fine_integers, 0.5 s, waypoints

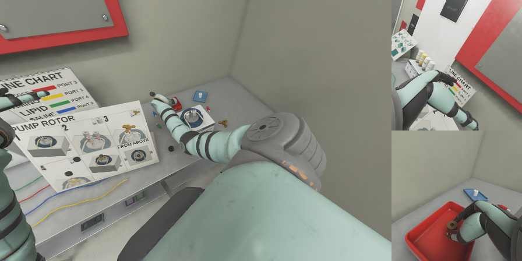R 619 -396 26, 54 -8 -84, -14 -99 0, 8, tips 14 26 104, 14 54 105, 5 38 53. L 507 47 412, 62 -75 -21, -76 -65 8, 81, tips 13 10 103, 18 -89 104, 3 -89 105. Base. Head -45 52. Camera 67 -54 610, 40 -44 -80, -71 -71 3
61903,-39603,2632,29692,-2089,8721,768,1379,2568,10403,1359,5383,10492,529,3809,5272,50689,4653,41228,19174,-8081,14860,8060,1270,1026,10333,1783,-8897,10428,342,-8946,10526,0,0,0,-7839,9029

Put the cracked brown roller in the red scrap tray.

61893,-39627,2557,29697,-2092,8713,1224,1372,2202,10411,1428,5637,10489,531,3812,5263,50716,4630,41188,19176,-8077,14855,8060,1269,1025,10334,1784,-8896,10429,342,-8945,10527,6,1,0,-7824,9014
